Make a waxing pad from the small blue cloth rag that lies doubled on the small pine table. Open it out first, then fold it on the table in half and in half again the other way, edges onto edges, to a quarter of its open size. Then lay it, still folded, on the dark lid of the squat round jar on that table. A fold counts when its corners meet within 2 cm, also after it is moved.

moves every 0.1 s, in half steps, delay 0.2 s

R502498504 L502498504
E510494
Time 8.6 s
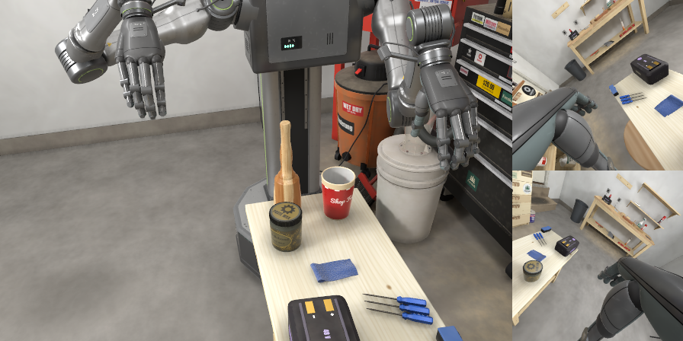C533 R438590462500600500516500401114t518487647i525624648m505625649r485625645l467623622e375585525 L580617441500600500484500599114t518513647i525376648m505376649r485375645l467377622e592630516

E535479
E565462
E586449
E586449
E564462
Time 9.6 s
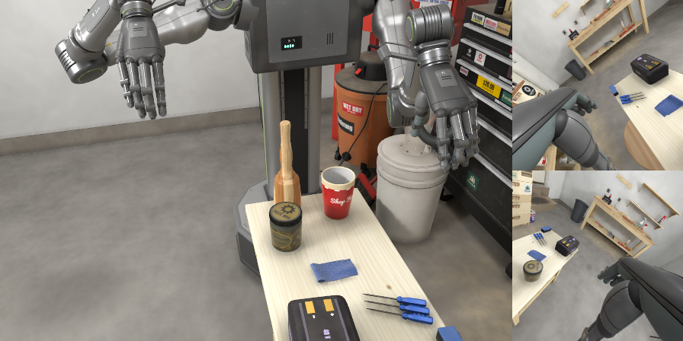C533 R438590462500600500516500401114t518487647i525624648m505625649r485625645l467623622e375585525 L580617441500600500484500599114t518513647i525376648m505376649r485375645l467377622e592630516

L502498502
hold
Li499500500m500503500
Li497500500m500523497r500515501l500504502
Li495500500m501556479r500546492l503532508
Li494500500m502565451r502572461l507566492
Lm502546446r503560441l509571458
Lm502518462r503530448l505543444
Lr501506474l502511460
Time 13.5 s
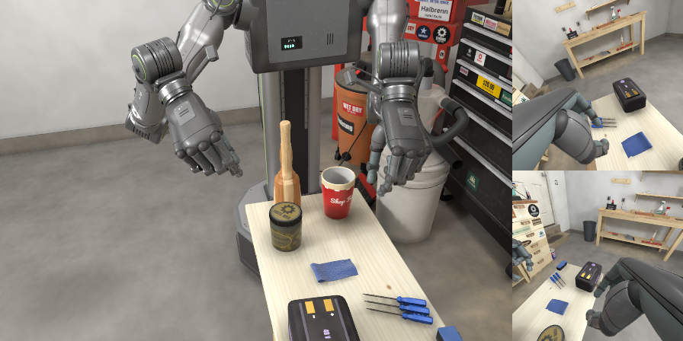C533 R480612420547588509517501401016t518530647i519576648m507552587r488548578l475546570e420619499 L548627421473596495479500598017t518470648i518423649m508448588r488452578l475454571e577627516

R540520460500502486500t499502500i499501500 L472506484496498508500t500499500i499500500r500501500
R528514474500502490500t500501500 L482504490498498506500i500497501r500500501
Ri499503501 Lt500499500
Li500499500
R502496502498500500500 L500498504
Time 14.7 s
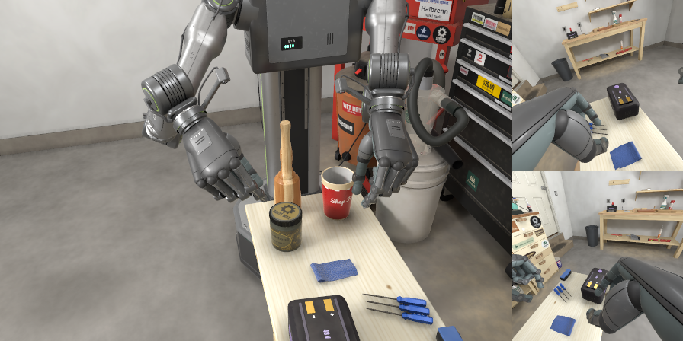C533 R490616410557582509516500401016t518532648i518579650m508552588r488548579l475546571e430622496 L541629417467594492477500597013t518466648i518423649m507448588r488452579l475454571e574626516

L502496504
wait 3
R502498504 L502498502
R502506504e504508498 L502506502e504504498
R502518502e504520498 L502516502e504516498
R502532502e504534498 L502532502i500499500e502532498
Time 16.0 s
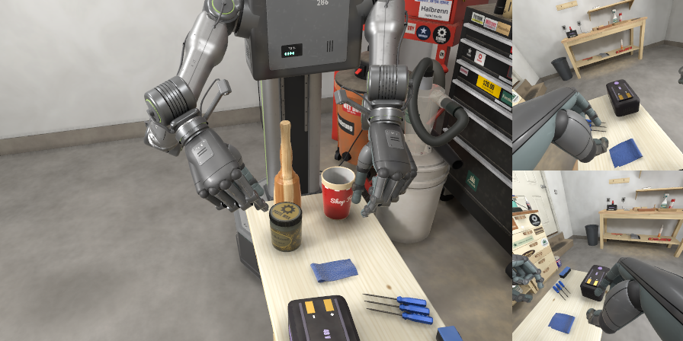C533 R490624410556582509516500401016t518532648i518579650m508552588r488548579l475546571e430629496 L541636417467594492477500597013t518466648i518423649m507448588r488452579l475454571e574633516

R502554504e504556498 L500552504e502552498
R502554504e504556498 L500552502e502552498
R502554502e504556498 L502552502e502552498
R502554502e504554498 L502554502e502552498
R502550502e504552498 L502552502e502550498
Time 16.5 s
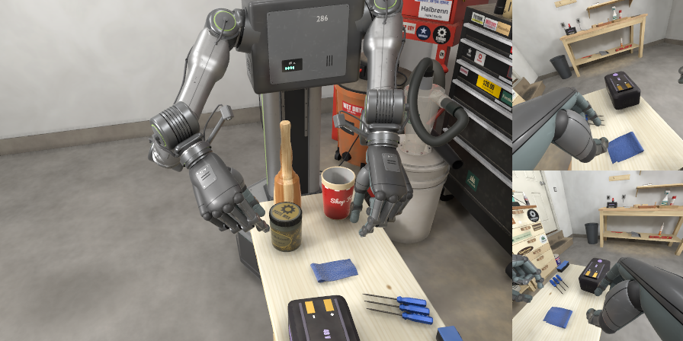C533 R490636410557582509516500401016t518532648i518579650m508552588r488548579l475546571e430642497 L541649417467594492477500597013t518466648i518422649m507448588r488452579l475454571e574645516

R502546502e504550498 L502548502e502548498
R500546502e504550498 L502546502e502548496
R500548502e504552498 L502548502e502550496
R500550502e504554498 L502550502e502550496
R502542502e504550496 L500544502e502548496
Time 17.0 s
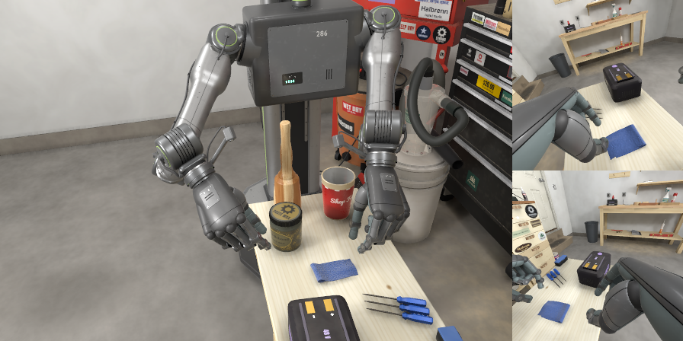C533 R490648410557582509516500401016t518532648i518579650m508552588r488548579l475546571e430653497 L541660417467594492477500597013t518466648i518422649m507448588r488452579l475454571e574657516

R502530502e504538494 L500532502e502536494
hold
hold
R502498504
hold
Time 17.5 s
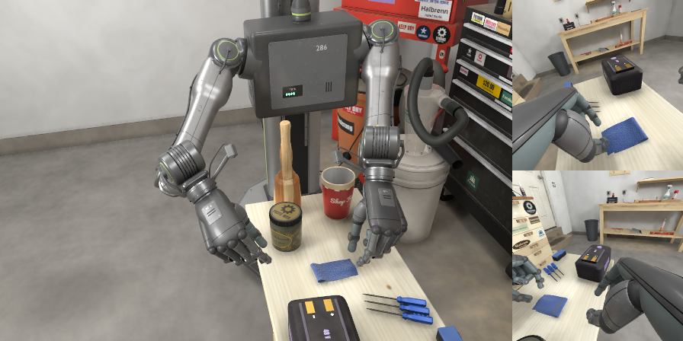C533 R490657410557582509516500401016t518532648i518579650m508552588r488548579l475546571e430662496 L541669417467594492477500597013t518466648i518422649m507448588r488452579l475454571e574666515

hold
L502500502
hold
L500506506500502500500
L494520510500504500500
L490532512500506500500
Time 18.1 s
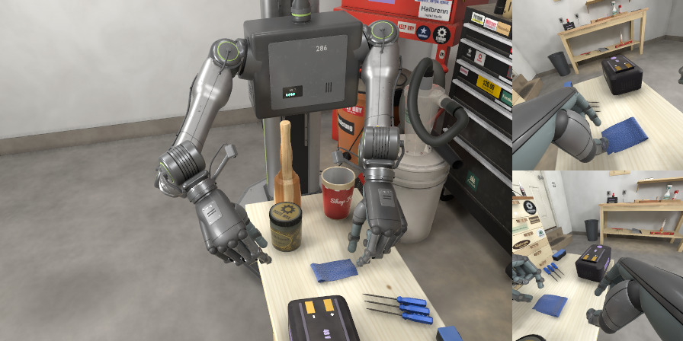C533 R490657410556582509516500401016t518532648i518579650m508552588r488548579l475546571e430662496 L541669417467594492477500597013t518466648i518422649m507448588r488452579l475454571e574666515

L492534510500506502500
L496526506
L500520504
L500516502
L500510502
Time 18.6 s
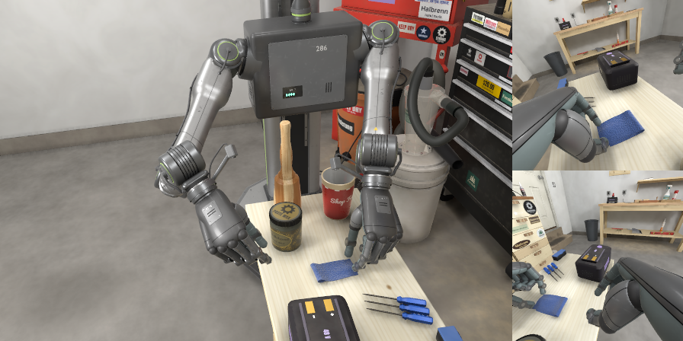C533 R490657410556582509516500401016t518532648i518579650m508552588r488548579l475546571e430662496 L539675419466594494481500598013t518466648i518422649m507448588r488452579l475454571e573670518

L502506502
hold
Lt500498500i500502500
Lt500496499i500504499r500500499
Lt501490498i501510498m500500496r500500497l500499498
Lt501484496i502515496r500500496l501500497
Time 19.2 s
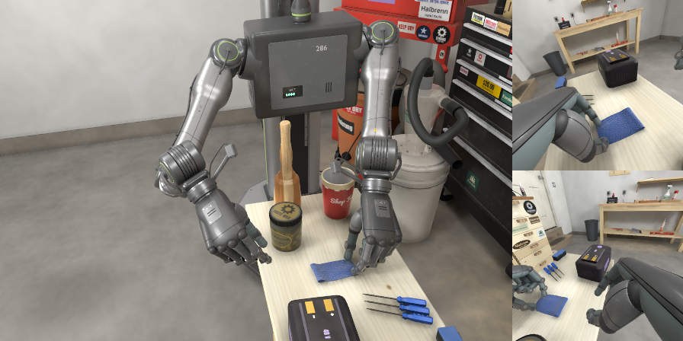C533 R490657410556582509516500401016t518532648i518579650m508552588r488548579l475546571e430662496 L539677419466594494481500598013t518466648i519423649m507448588r488452579l475454571e573671519

Lm500500496l501500497
Lt500490497i501508497m500500496r500500496l501500497
Lt500498500i500501500l501500497
Lt499502501i499497501m500500496r500500497l500500497
Li499498501m500500496r500499497l500500497
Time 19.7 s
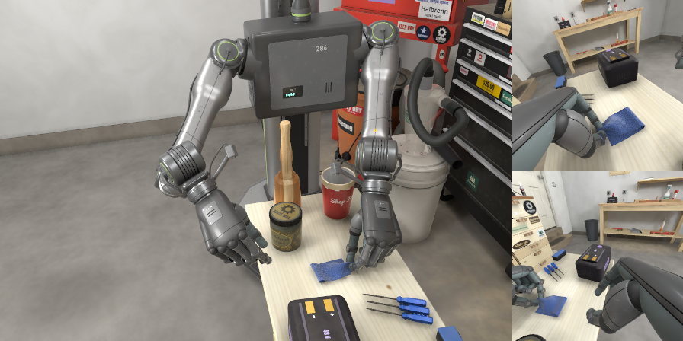C533 R490657410557582509516500401016t518532648i518579650m508552588r488548579l475546571e430662496 L539677419466594494481499598000t519454645i520435646m507448583r489453575l475453567e573671519

Lt499501501i499500501r500499497
Lm500500497r500499497l500499498
Lt499499500i500501500m500499497r499499498
Lt500498500i501502500r499499498l500499499
Lt500497499i501503499r499499498l500499499
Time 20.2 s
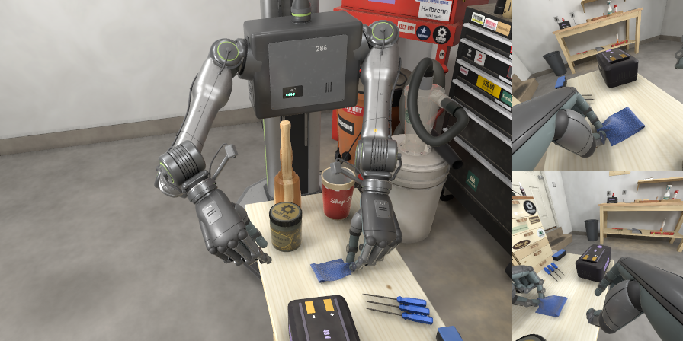C533 R490657410556582509516500401016t518532648i518579650m508552588r488548579l475546571e430662496 L539677419466594494481500598000t519454646i519434648m507448578r489452570l475453563e573671519

Li500503499m500500499r500499498
Lt500495499i500504499r500498499l500499499
Li500504499r500498499l500499499
Lt500494499i501505499
Lt500492498i501507498
Lt500490497i501509497
L500498502t501487496i502512496
L500484502
L498464502i502512495
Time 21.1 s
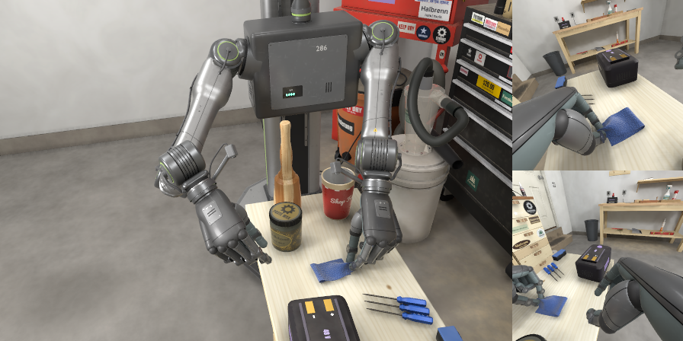C533 R490657410557582509516500401016t518532648i518579650m508552588r488548579l475546571e430662496 L539677419466594494481500598000t519453647i519435648m507447575r488449567l474450561e573671519

L496440500t500489496i501511496r500499499
L492426500t500494498i501506498m500499499
L486412498t500496499i501505499
L478400496m500500501
L472392494r500500501
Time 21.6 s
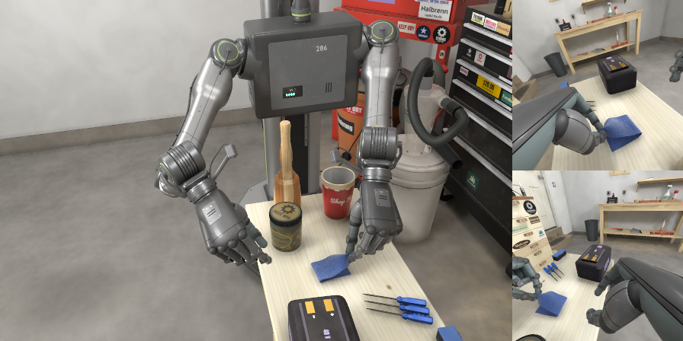C533 R490657410557582509516500401016t518532648i518579650m508552588r488548579l475546571e430662496 L538668418466594494481500598000t519453647i519435648m507446574r488448566l474450561e573667516

L466390492t500494498
L466402492498504508500
L468414490496508518500
L472432490496512530500t500492498i501507498
L472442490494514536500t500491497i501508497m500500499r499500499
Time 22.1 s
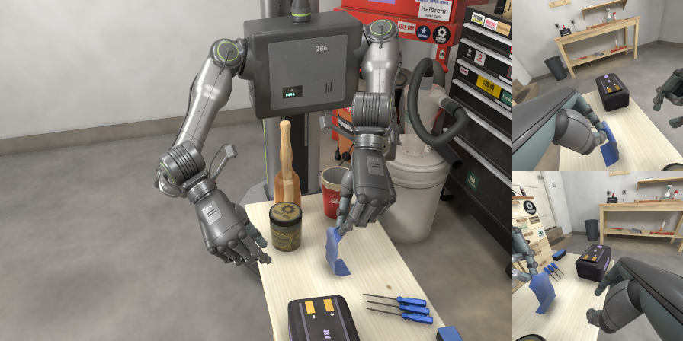C533 R490657410557582509516500401016t518532648i518579650m508552588r488548579l475546571e430662496 L531646416464593494482500598000t519454647i520435649m507447576r488449567l474450561e572651508

L468460490496512534500t500489496i501510496
L462474490496510526500t501487496i502512496
L456490488498506516500t501486495i502513495
L454500488t501487496i502512496
L466502492498500504500t500492498i501507498
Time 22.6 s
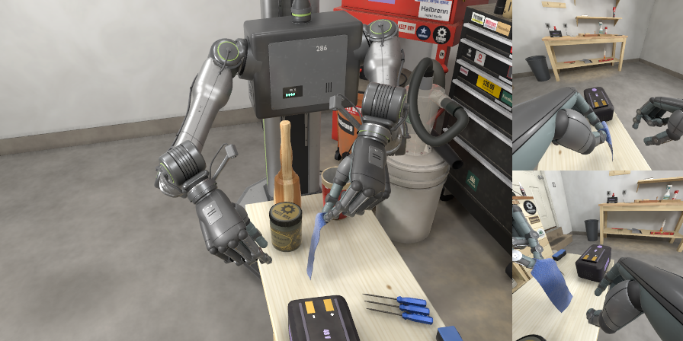C533 R490657410556582509516500401016t518532648i518579650m508552588r488548579l475546571e430662496 L523636414445583495490500600000t519454647i520436649m508446575r488449567l474451561e576646505

L480500498t500493498i501505498
Li501506498
Lm500500501
L502498502
hold
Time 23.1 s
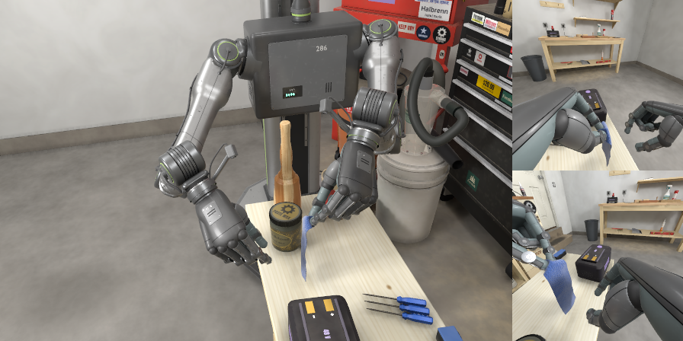C533 R490657410556582509516500401016t518532648i518579650m508552588r488548579l475546571e430662496 L517637412443582495491500600000t518453648i519435649m508447575r487449567l474451561e573644505

Ll501500501
Lr500500501
hold
hold
hold
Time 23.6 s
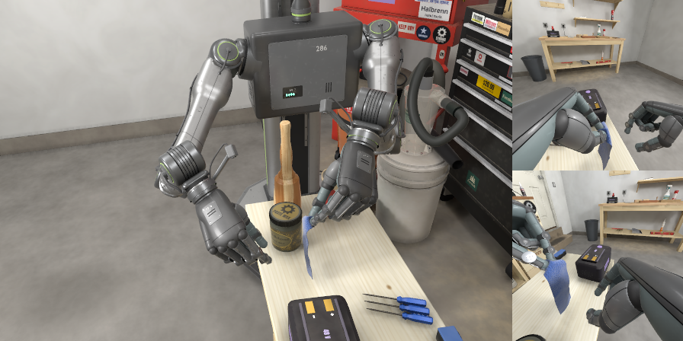C533 R490657410557582509516500401016t518532648i518579650m508552588r488548579l475546571e430662496 L517637412443582495491500600000t518453648i519435649m508447576r488449568l474451561e573644505

hold
hold
L506512504
L510526504
L522536506
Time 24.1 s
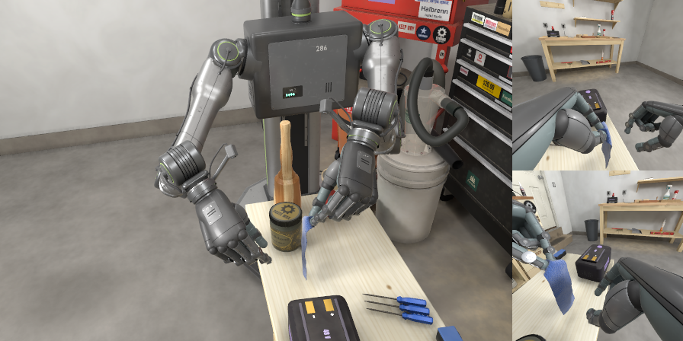C533 R490657410557582509516500401016t518532648i518579650m508552588r488548579l475546571e430662496 L518637412443582495491500600000t518453648i519435649m508447576r488449568l474451561e573644505

L534536508
L548536510
L558538512500498496500
L562542512502496492500
L564548512502496486500
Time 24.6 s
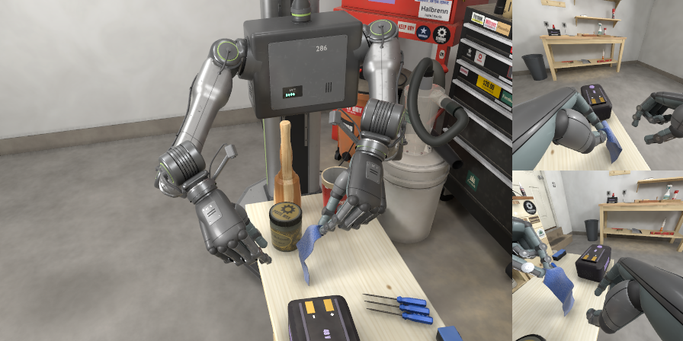C533 R490657410557582509516500401016t518532648i518579650m508552588r488548579l475546571e430662496 L524645413443582494491500600000t518453648i519435649m508447576r488449568l474451562e576651507

L564552512502494484500
L566554512502494482500
L564556514502492482500
L562556514502494482500
L558560512502496488500
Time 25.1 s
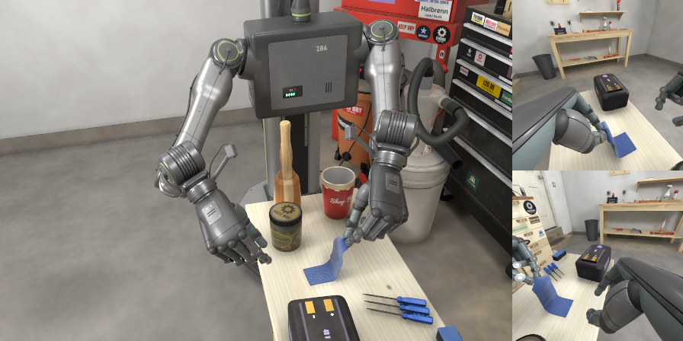C533 R490657410557582509516500401016t518532648i518579650m508552588r488548579l475546571e430662496 L537656415452587493487500599000t518453648i519435649m508447576r488449568l474451562e581659510

L556560510
L554560510
L552558510
L548546510
L544534508
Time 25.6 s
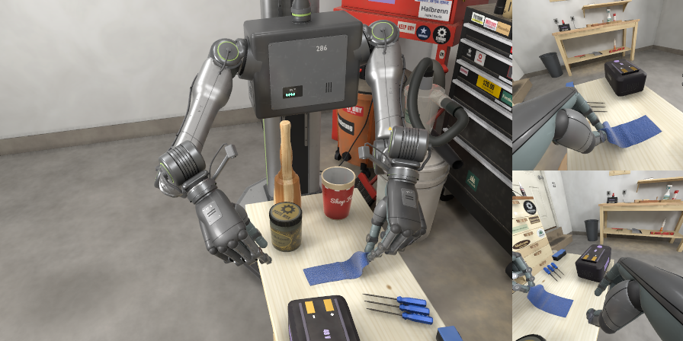C533 R490657410557582509516500401016t518532648i518579650m508552588r488548579l475546571e430662496 L550669417458590493485500599000t518453648i519435649m508447576r488449568l474451562e585668515

L538524508
L532516506
L526512506
R504498502t500499500i500501500 L518510504
R514502502498500504500 Lt500495499i501504499m500500502r500501502l501501502
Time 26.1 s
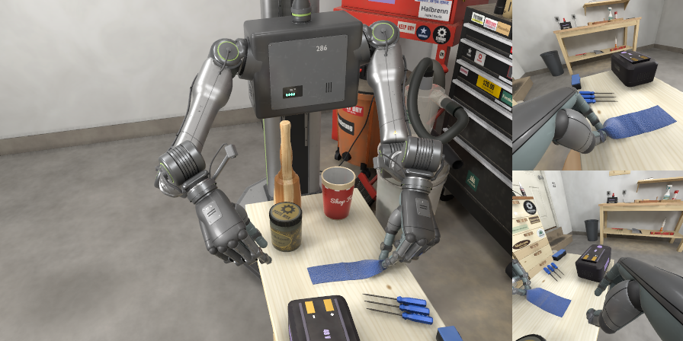C533 R490657410557582509516500401016t518532648i518579650m508552588r488548579l475546571e430662496 L559676419458590493484500599000t518453648i519435649m508447576r488449568l474451562e592674519

R528508502498500508500 Lt499500500i500500499m500502505r500501503l502503504
R538512504498500510500t500499500i500501500 Lt499505500i499495500m500501508r500502506l501502505
R544514504498500510500t500499500 Lt499503500i499498500m500501505
R542514504498500510500t500498500i500502500 Lt499507500i499495500m500500503l500500503
R544514504498500512500i500501500 Lt498506501m500500503r500500502
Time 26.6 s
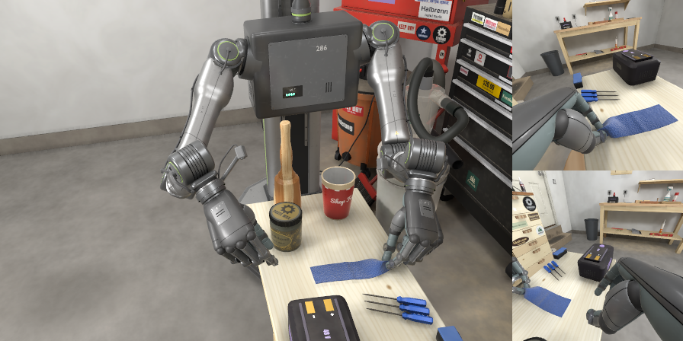C533 R494658410553584509516500401017t518531648i518580650m508552588r488548579l475546571e434664495 L560677419457590493484500599000t519454647i519433649m508448582r488450573l475453566e593675519

R542514504498500512500t500498500i499502500 Lt498511501i499492501r500500502l500500502
R544514506498500512500 Lt498509501i500496501m500500503r500500502l500500502
R542514504498500512500t500498500i499502500 Lt497512501i499495501m500500503r500500502l500500502
R542514504498500512500t500499500i500501500 L500500504500500498500i500497500l501500502
R542514504498500510500t500498500i500502500 L500492504500500496500t498511500i499494499r500501501
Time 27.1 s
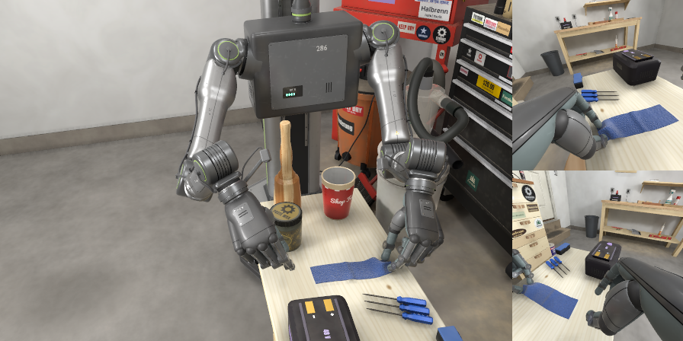C533 R502662411546588507516500401020t517529648i518582650m508552588r488548579l475546571e444667494 L560677419458590493484500599006t519462648i519427649m508448586r488451576l474453569e593675519

R542514504498500510500t500499500 L502482504502500494500t498507500i499497499r500501501
R542514504498500512500t500498500i500502499 L502474502502500492500t498508500i499496500r500501501
R544512504498500512500 L502468502502500490500t501501500i500496500
R542512504498500512500t501498500i500502500 L502468502500500490500t501502500i500493500
R540512504498500510500 L502470504500500490500t502502500i500493500
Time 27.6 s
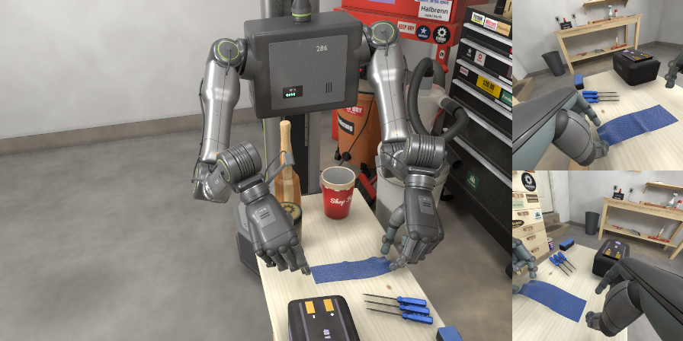C533 R512666411538592506516500401024t517527648i518584649m508552588r488548579l475546571e457669494 L560674419462592494484500599021t516473648i518421649m508448588r488452578l475453571e592672517

R528510504 L502476502t501502500
R516504504498500504500
hold
hold
hold
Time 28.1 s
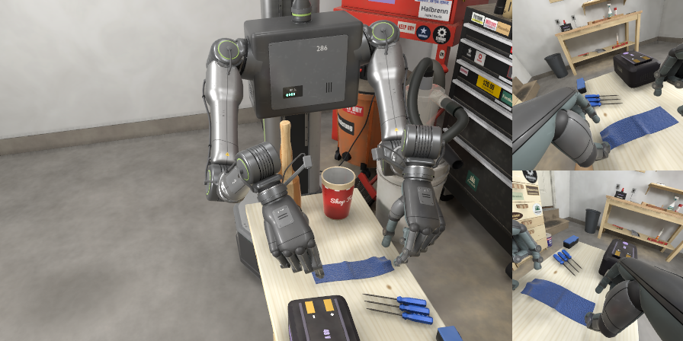C533 R517668412534594505516500401026t518526648i518586649m508552588r488548579l475546571e464670495 L561670419466594494484500599026t518475648i518415649m508448588r488452578l475453571e591670516

hold
hold
R500498502
hold
R500500502
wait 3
R506510506502500500500 L492508504502500500500
R510522512504502500500 L486518506
R510530512 L484526506504502500500
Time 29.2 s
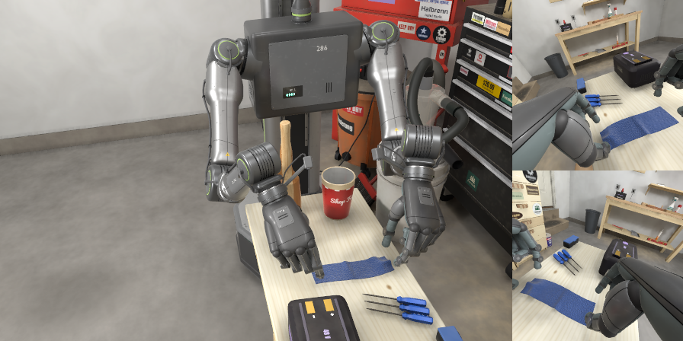C533 R517669412534594505516500401026t518526648i518586649m508552588r488548579l475546571e464670495 L561670419466594494484500599026t518475648i518415649m508448588r488452578l475453571e591670516

R508530512504502502500 L488524506
R506524506 L494522504
R504520504 L498518504
R502516502 L500516502
R500512502 L500512502500500500500
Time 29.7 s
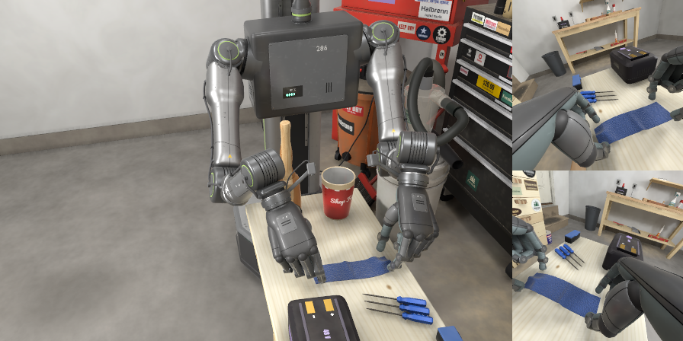C533 R518674413533594507515502401026t518526648i518586649m508552588r488548579l475546571e466674497 L558674420466594496485498599026t518475648i518415649m508448588r488452578l475453571e589671517

hold
hold
R500504502
Rt500502500i500498500 Lt500498500
Rt500503500i500497500r500500499 Lt500497500i500501500
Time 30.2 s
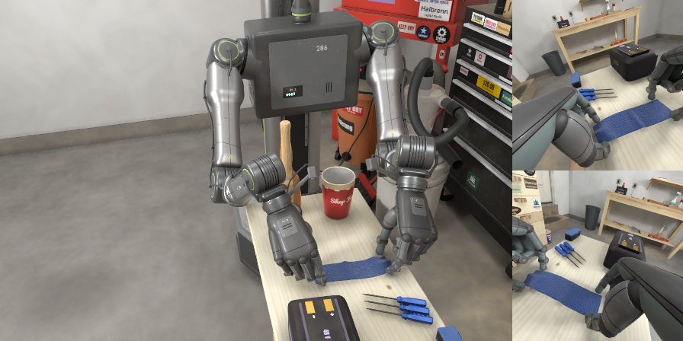C533 R519676413533594507515502401025t518526648i518586649m508552588r488548579l475546571e466675498 L558677420466594496485499599026t518475648i518415649m508448588r488452578l475453571e588673518

Rt500508499i500492499m500500497r500500497l500500498 Lt501491499i501507499m500500498r500500498l500500498
Rt500513497i501486497m500500496r500500496l500500497 Lt501485497i502513497m500500496r500500496l500500497
Rt500510498i501488498m500500496l501500497 Lt501485497i502515497l501500497
Rt501511498i502488497m500500496r500500496l501501497 Lt500488498i501511498m500500496r500500497l501499497
Rt500503500i500496500m500500496l501501497 Lt500495499i500505500m500500496r500500497l501499497
Ri500499500m500500496r500500497l500500497 L500498502t499503502i499497502m500500496r500500497
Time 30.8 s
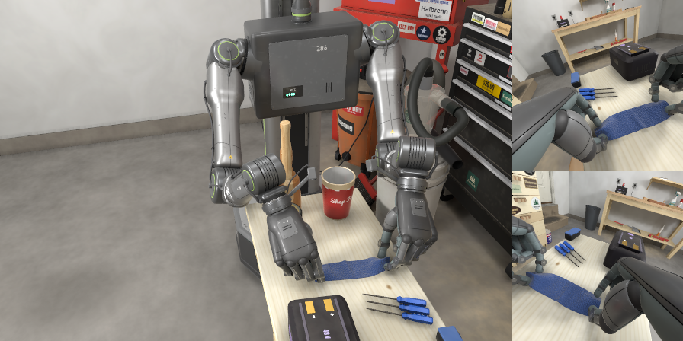C533 R518677413533594507515502401007t518538646i519574647m508552584r488548575l475547568e466675498 L558677420466594497485498599004t519459645i520428646m508448585r488452575l475453568e588673518

Rt500498501i499502501m500500496r500501497l500500497 Lt499507502i498494502m500500496r500499497l500500497
Ri499502501m500500497r500501497 Lt499505502i499496502l500499498
Rt499499501i499501501m500501498l500501498 Lt499502501m500500499
Rt500504500i500496500r499501498 Lm500500501r500499500l500500501
Rt500507499i500494499m500501498l500501499 Lt500498500i500502500r500500501
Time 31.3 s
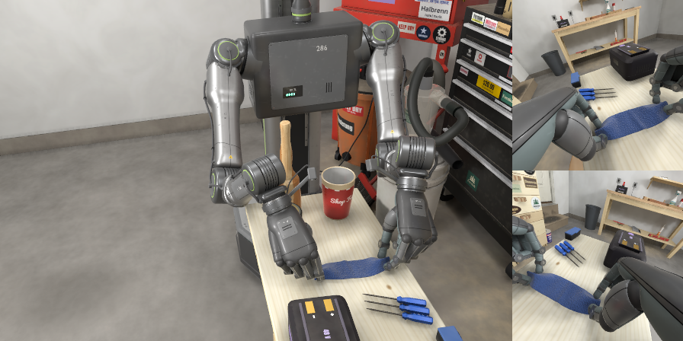C533 R518677414533594507515502401004t519540646i519571647m508552578r489548570l475548563e466675498 L558677420466594496485498599006t519461647i519427648m508448579r488451570l474452564e588673518

Rt501511497i502490497m500501498r500501498l500501499 Lt500493499i500506499r500499500l501500500
Rt500509497i501491497r500501498l500501498 Lt500490497i501509497m500499498r500499498l500499498
R502500502t500507498i501493498 Lt501488496i502512496m500499497r500499497
Rt500504499i500496499m500500499r500502499l500501499 Lt500490497i501509497m500500497l500499497
Rt500505499r500502499 Lm500499497r499499498
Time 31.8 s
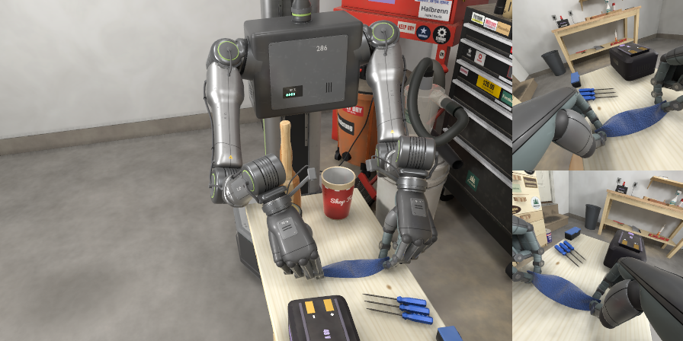C533 R518677413533594508515503401000t519547645i520565646m508553575r488549568l474549561e466675498 L558677420466594497485498599000t519454645i520434646m508447579r488450570l474451563e588673518

Rt500507498i501493498 Lt500498500i500502500r499499498
Rt500508498i501492498 L500500502t500497499i501503499
Lt500496499i501504499r500499499
R500500502t500509497i501491497 Li501505499
Lt500495499
Ri502490497 Lt500493498i501508498
Lt500491497i501509497
Rt501510497 Lt500490497i501510497
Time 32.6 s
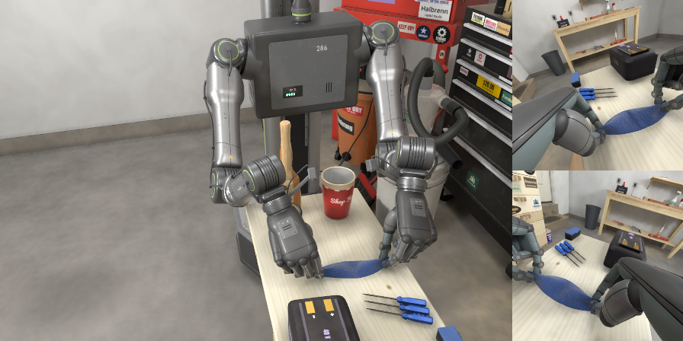C533 R518677413533594507515502401000t519547646i520564647m508553574r488551567l474550561e466675498 L558677420466594496485498599000t519452646i520435648m508446575r488449567l474450561e588673518

hold
Ri501490496
Rt500511496 Lt501489496i502511496
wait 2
R500488506 L504488506
R498476510 L504476512
R496468514 L506468514
R496468516502500500500t500506498i501494498m500501500 L506470516502500500500t500493498i501506498
R496480512512502498500t499502500i500498500 L506478514512500502500t499497499i500502499
R498488510524502496500 L506488512522498506500
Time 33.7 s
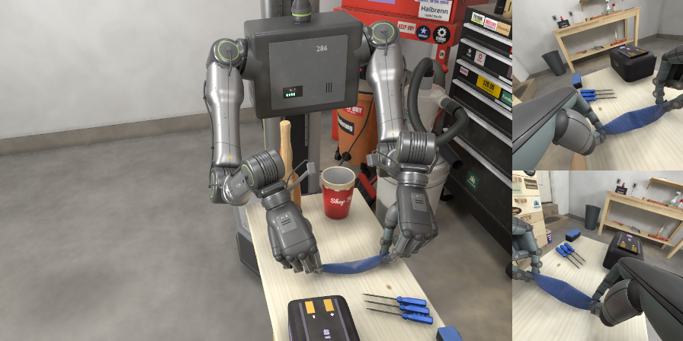C533 R518673415533594508515503401000t519547646i520564648m508553574r488551567l474550561e465674497 L558673422466594497485498599000t519452646i520435648m508446575r488449567l474450561e589672517

R498494508532504494500t500503499m500500501 L506492510530498508500
R498494510534504492500t500504499i500496499 L506496512532498510500
R498496510534504492500 L506494512534498510500i501504499
R498494510534504494500 L506496512534498510500i501503499
R498496510536504494500 L506496510534498508500i501504499
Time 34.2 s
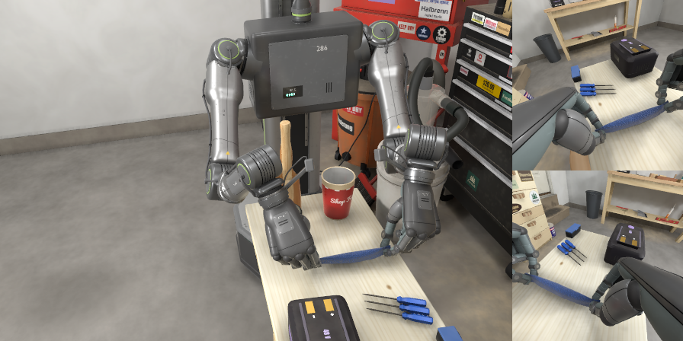C533 R518672418537590524513520403000t518546647i519564648m508554575r488551567l474550561e464669493 L559672424461591512484480597000t519453646i519434648m508446575r488449567l474450561e592666513

R498498510536504494500i501496499r500500501 L504496510532498508500i500503499
R498500510536504494500 L504496512532498508500
R498498510534504494500 L504498512534498510500
R500498512534504494500t500505499 L504498512534498510500
R500498512534504494500 L504500512534498510500t500495499i500504499
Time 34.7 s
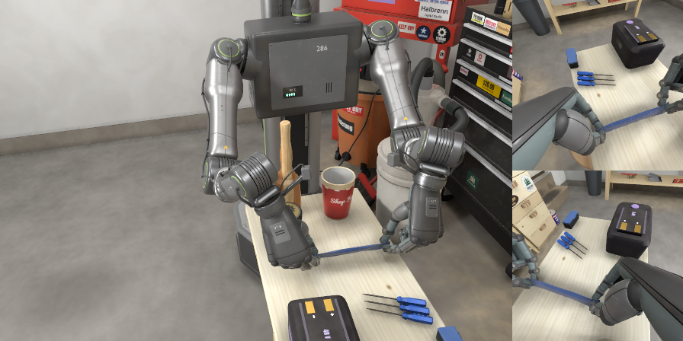C533 R517672420542579545512544411000t518546647i520564649m508554575r488551568l474550561e463660489 L559671427455583533485456589000t518453646i520435648m508446575r488449567l474450561e595656508

R502502512534504494500 L504500512532498508500t500494498i501506498
R502502512532504494500t500506498i500495498 L502500512530498508500t500495499i500504499
R500500510524504496500 L502500510522498506500t500497499i500503499
hold
hold
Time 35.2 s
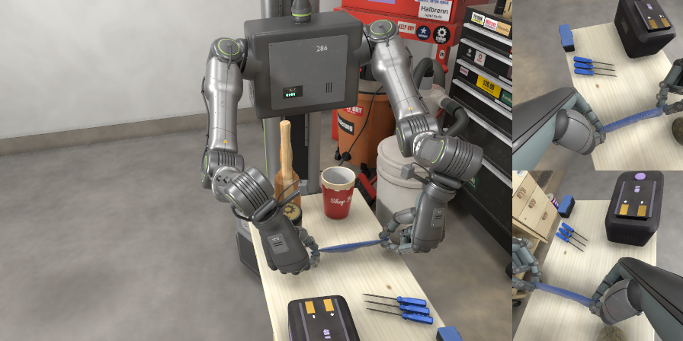C533 R518672423547563562512565425000t518547647i519564649m508554575r488551568l474550561e464653485 L560671430449569551488435575000t518453647i519435648m508446575r488449567l474450561e597645503

Lt500496499
Lm500501501
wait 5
R502508502 L500510502
R502518502 L500520502
R502522500 L500522500
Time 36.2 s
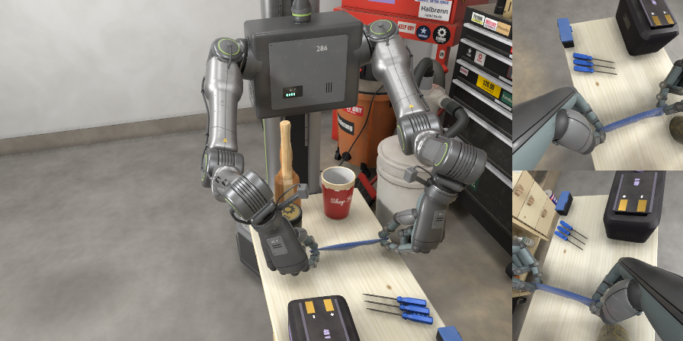C533 R518671423548561563512567427000t518547647i519564648m508554575r488551568l474550561e464652485 L560671430448567553488433573000t518453647i519435648m508447576r488449567l474450561e597643502

R502516498 L502516498
R502508494 L502508494
R502504492 L502504492
R502502490 L504502490
R502502490498500500500t501505499l501499501 L504502490498500500500
